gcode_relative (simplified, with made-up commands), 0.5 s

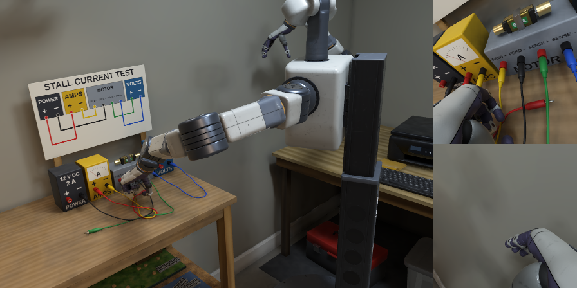R 327 -446 371, 0 0 -100, 100 0 0, 96, tips 15 -12 123, 21 106 124, 4 106 125, -13 107 122, -28 104 102. L 545 366 18, 1 -10 -100, -100 -7 0, 11, tips 17 -29 106, 17 -66 108, 6 -43 74, -10 -41 66, -21 -39 60. Base. Camera -215 1257 614, 43 -83 -35, -90 -44 -6

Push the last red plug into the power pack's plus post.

T2 G91 G1 X1.2 Y-25.1 Z-13.7 A0.0 B0.0 C4.2 S10.7
T2 M100 (index) 0.3 1.1 -0.4
